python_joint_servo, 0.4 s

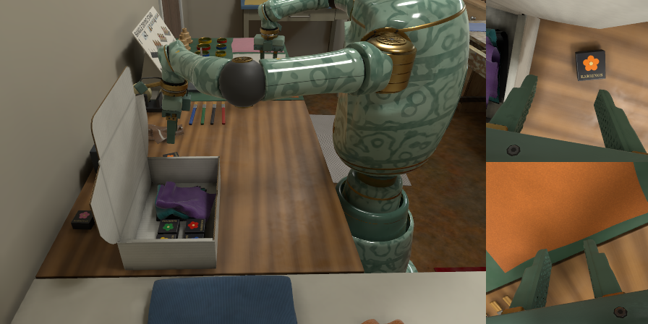R joints 94 76 -91 119 116 -102 -15, 418 -368 113, 0 -1 -100, -100 1 0, 35. L joints 101 34 -98 82 113 -97 94, 600 211 125, 13 6 -99, 26 -97 -3, 60. Torso joints 268. Base. Camera 224 1051 648, 17 -81 -57, -98 -20 0
right.servo_j([1.637, 1.334, -1.589, 2.072, 2.024, -1.775, -0.261])
right.gripper.move(0.035)
left.servo_j([1.768, 0.591, -1.705, 1.437, 1.971, -1.691, 1.637])
left.gripper.move(0.060)
torso.move(0.268)
base.move(0.000, 0.000, 0.000)

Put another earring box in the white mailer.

right.servo_j([1.639, 1.335, -1.588, 2.074, 2.027, -1.777, -0.259])
left.servo_j([1.714, 0.436, -1.776, 1.261, 1.893, -1.578, 1.865])
